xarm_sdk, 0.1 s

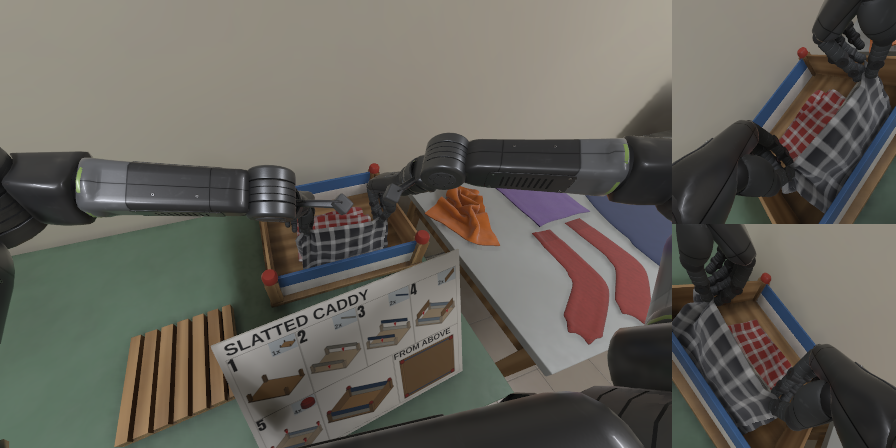R 463 -189 192, -1 -1 -100, 87 49 -1, 0, tips 18 33 125, 22 48 125, 5 48 126, -12 47 122, -28 49 109. L 442 -11 193, -1 1 -100, -96 26 1, 0, tips 17 -45 124, 21 -59 125, 3 -51 125, -13 -50 122, -27 -51 109. Base. Head -10 48. Camera 69 -15 622, 66 -11 -74, -17 -99 0
right.set_servo_cartesian([463.3, -189.2, 192.0, -179.5, 0.1, 119.1])
right.set_gripper_position(4)
right.move_thumb(18.0, 32.9, 125.1)
right.move_index(22.4, 48.4, 125.0)
right.move_middle(4.8, 48.3, 126.4)
right.move_ring(-12.3, 47.3, 121.8)
right.move_little(-28.0, 48.8, 109.5)
left.set_servo_cartesian([441.6, -11.0, 192.6, 179.4, 0.2, -105.2])
left.set_gripper_position(0)
left.move_thumb(16.8, -45.2, 123.7)
left.move_index(20.8, -58.8, 125.3)
left.move_middle(3.3, -51.1, 125.4)
left.move_ring(-13.0, -49.6, 122.0)
left.move_little(-27.3, -51.4, 109.1)
base.move(0.0, 0.0, 0.0)
head.move(-9.9, 48.0)

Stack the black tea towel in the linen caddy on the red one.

right.set_servo_cartesian([479.2, -190.8, 186.7, -178.8, 0.0, 119.1])
right.set_gripper_position(5)
right.move_thumb(16.9, 52.7, 118.1)
right.move_index(20.0, 37.8, 120.9)
right.move_middle(4.7, 41.2, 122.6)
right.move_ring(-12.6, 47.7, 121.8)
right.move_little(-27.9, 49.4, 109.4)
left.set_servo_cartesian([458.2, -13.9, 187.3, 178.8, 0.2, -105.0])
left.move_thumb(16.8, -59.5, 117.6)
left.move_index(20.3, -50.6, 122.7)
left.move_middle(4.5, -46.4, 122.4)
left.move_ring(-13.0, -50.0, 122.0)
left.move_little(-27.2, -51.3, 109.1)
base.move(0.0, -0.1, 0.0)
head.move(-9.8, 48.0)
